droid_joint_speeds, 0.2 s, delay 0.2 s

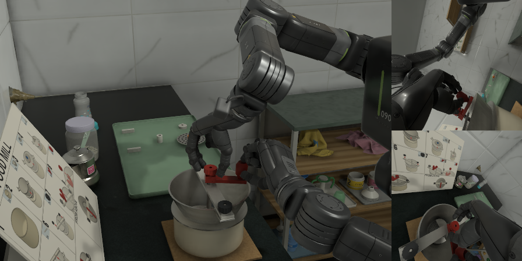R joints 115 -2 -104 75 85 -103 125, 520 18 174, -1 0 -100, 60 -80 0, 33, tips 15 23 124, 24 71 125, 6 72 125, -10 40 61, -21 39 57. L joints 46 47 -43 108 142 -41 -106, 451 45 177, 41 -80 -44, 39 59 -71, 15, tips 15 -32 124, 24 -62 125, 7 -62 125, -10 -40 65, -21 -39 59. Torso joints 255. Base. Camera 739 738 589, -23 -88 -41, -97 26 -1

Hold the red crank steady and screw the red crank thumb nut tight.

[-0.13, 0.66, 0.18, 0.60, -0.37, 1.03, -1.70, 0.65, 0.000, 0.000, 0.000, 0.000, 0.000, 0.000, 0.000, 0.000, 0.000, 0.000, 0.000, 0.006, 0.000, 0.000, 0.000, 0.00, 0.00, 0.00, -0.01, 0.00, 0.00, 0.00, 0.86, 0.000, 0.000, 0.000, 0.000, 0.000, 0.000, -0.005, -0.002, 0.002, 0.000, 0.000, 0.000, 0.000, 0.000, 0.000, 0.000, 0.000, 0.000, 0.00]
